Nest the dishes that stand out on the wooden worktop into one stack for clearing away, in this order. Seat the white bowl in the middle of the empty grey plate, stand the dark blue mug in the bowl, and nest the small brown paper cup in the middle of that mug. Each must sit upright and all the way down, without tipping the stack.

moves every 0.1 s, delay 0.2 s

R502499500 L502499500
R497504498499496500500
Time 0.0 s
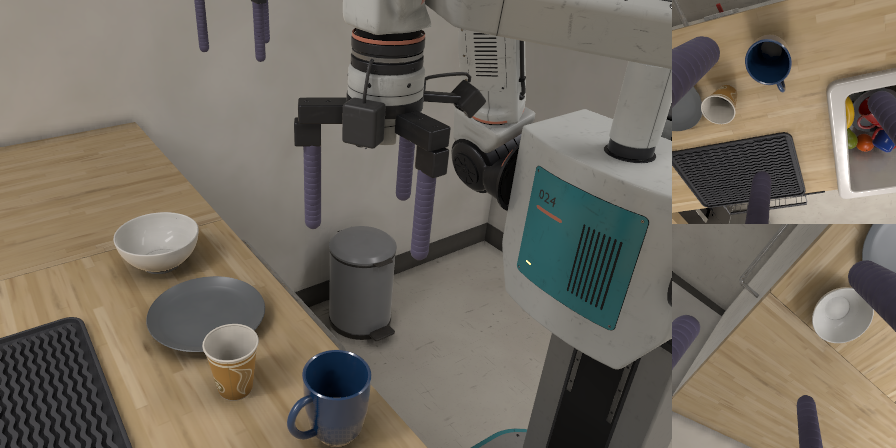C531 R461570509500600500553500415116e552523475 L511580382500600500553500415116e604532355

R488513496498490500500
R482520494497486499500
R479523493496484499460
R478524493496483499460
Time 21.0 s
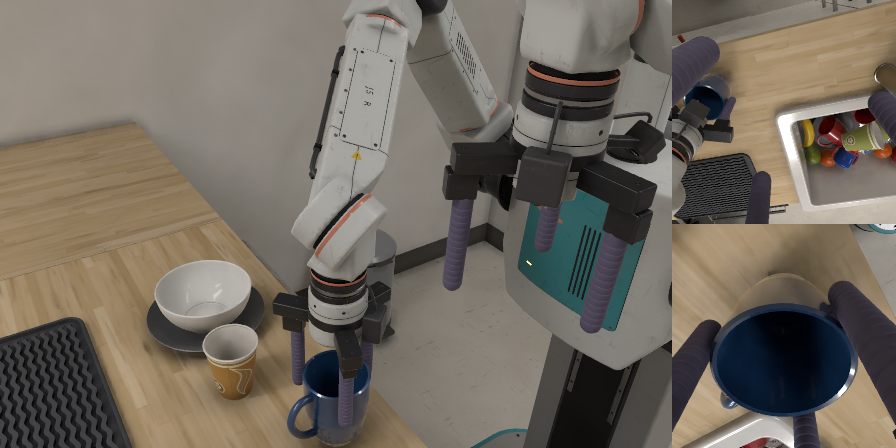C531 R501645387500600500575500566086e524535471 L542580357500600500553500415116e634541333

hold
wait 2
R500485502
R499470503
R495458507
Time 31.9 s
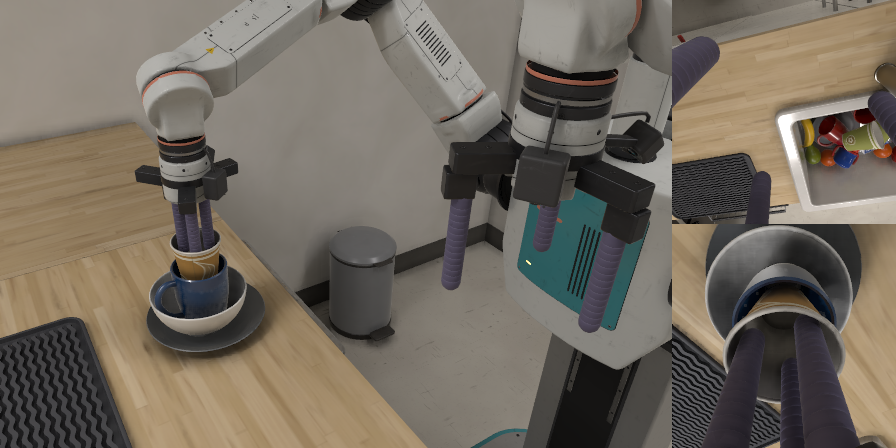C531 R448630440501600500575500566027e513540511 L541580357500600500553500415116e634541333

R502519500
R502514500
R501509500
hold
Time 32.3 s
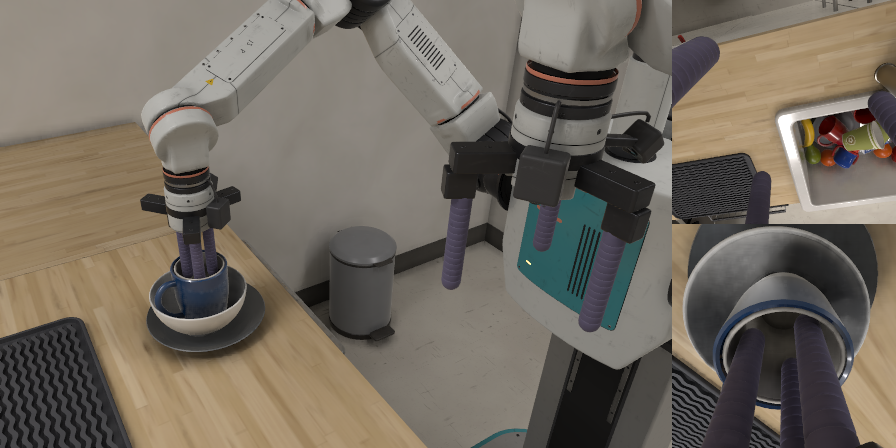C531 R448641440500600500575500566027e509543511 L541580357500600500553500415116e634541333

hold
R501500501500500500490
hold
hold
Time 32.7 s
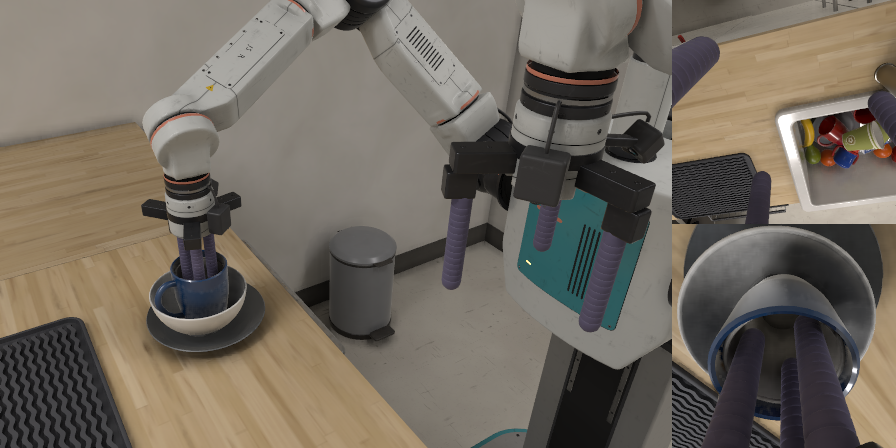C531 R448642440500600500575500566027e508544511 L541580357500600500553500415116e634541333

hold
R501497500
R501487500
R501475500
R502463500e511490496
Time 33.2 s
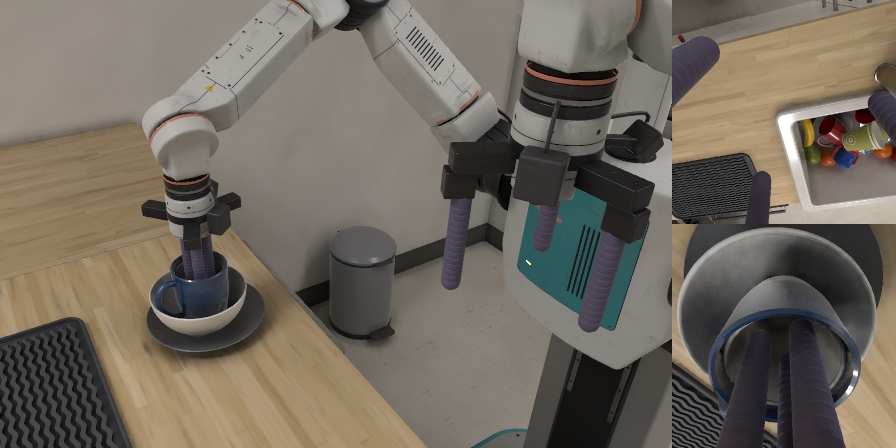C531 R448642440500600500575500566017e508544511 L541580357500600500553500415116e634541333

R502455502500500500540
R506454507500500500540
R510458513500500500540
R516465523501500500540
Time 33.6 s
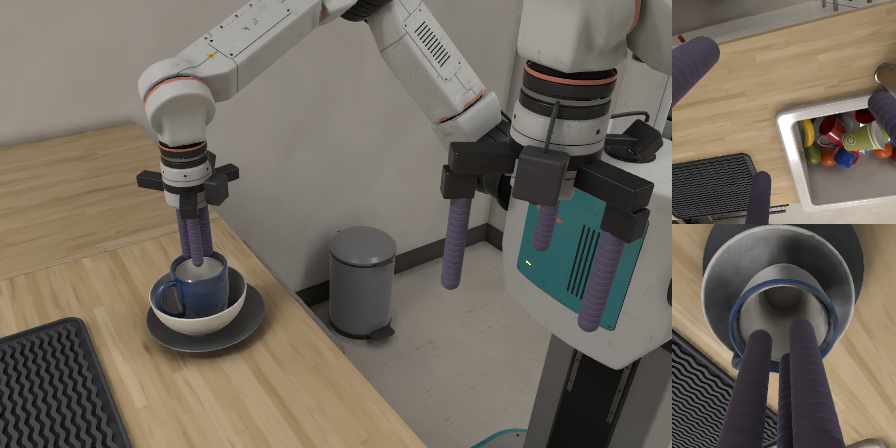C531 R448628440500600500575500566017e513540511 L541580357500600500553500415116e634541333

R520473529501500500540
R519481526500500499540
R514487520500500499540
R507494510
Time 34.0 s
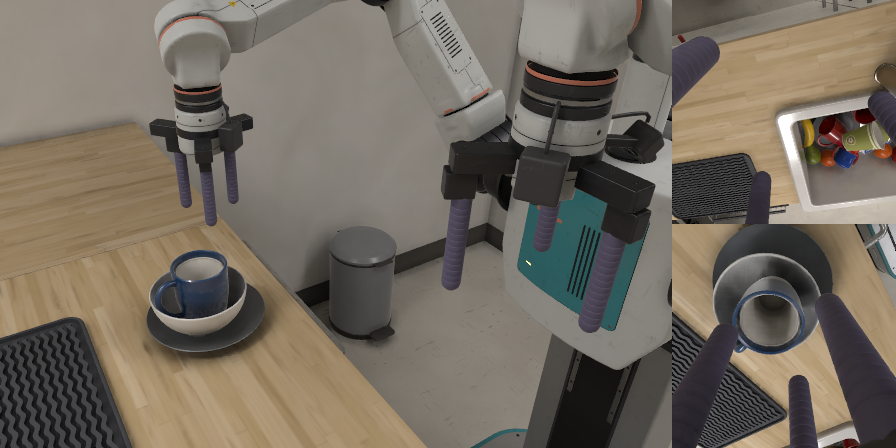C531 R455612449499600500575501566076e523535520 L541580357500600500553500415116e634541333

R503498503
hold
hold
hold
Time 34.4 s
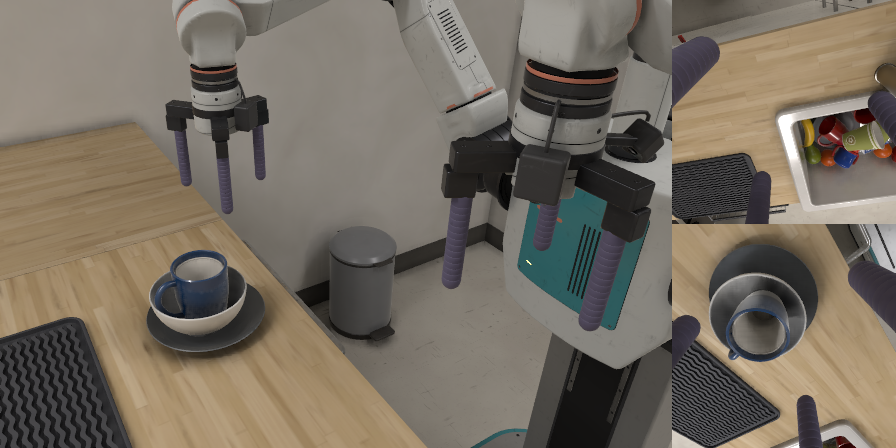C531 R458609454500600499575500566116e527535525 L541580357500600500553500415116e634541333

hold
R502499500
hold
hold
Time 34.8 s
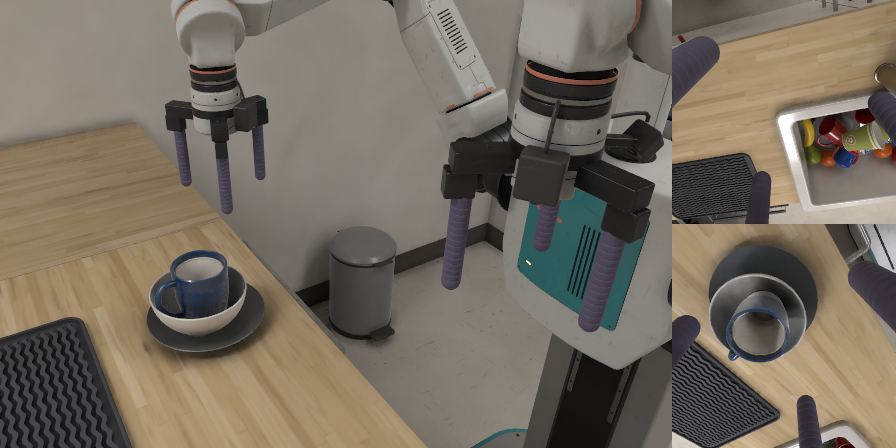C531 R458609454500600500575500566116e527535525 L541580357500600500553500415116e634541333

hold
R496508493
R490519484e485502480
R485528477501500500500e478505473
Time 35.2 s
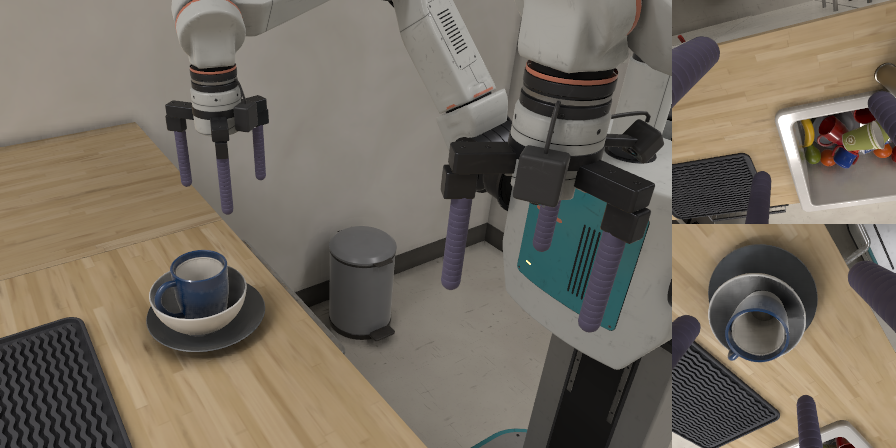C531 R458609454500600500575500566116e527535525 L541580357500600500553500415116e634541333

R482534474e474510472
R484538477
R489539483
R495536492
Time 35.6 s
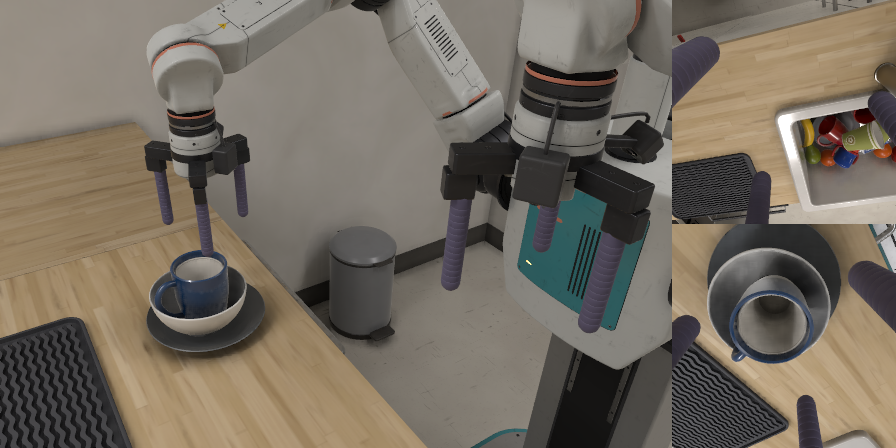C531 R451623443501600501575498566116e518537515 L541580357500600500553500415116e634541333

R499531498
R501522500
R501515501
R501507501
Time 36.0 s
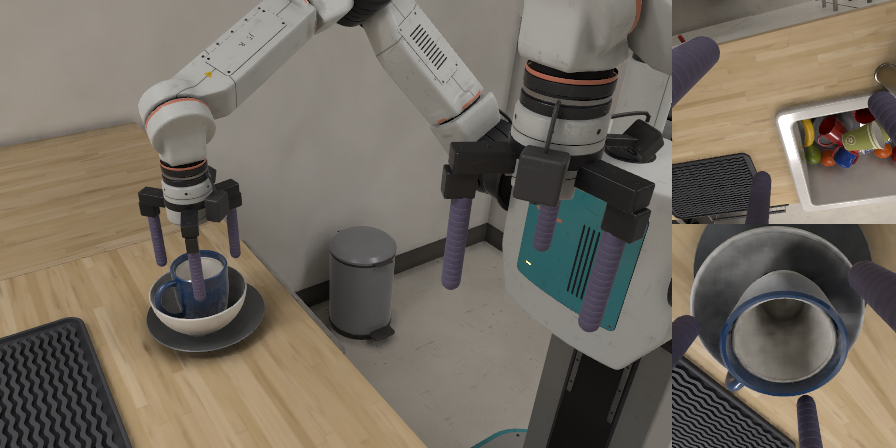C531 R448638440501600501575499566116e510542510 L541580357500600500553500415116e634541333

R501502500
hold
R501499501500500501460
R501499501500500501460
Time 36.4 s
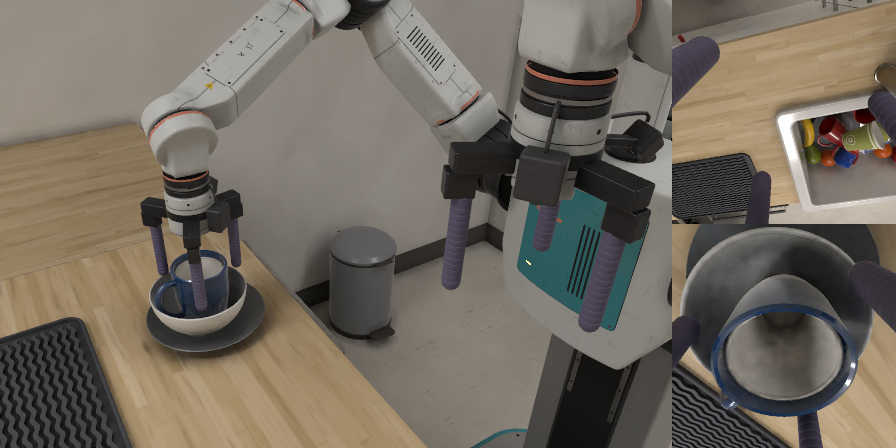C531 R448641440501600500575499566116e509544510 L541580357500600500553500415116e634541333

R501499500500500500460
R501499500500500500460
R501499500500500500460
R501499501500500500490
